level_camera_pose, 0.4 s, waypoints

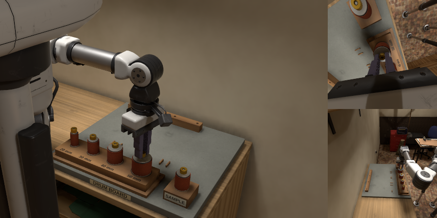R -20 538 795, 0 100 0, -62 0 -78, 16. Base. Camera 1455, 3 46 89, 100 -7 0
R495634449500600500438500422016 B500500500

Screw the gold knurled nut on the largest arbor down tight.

R495635449500600500400500503010
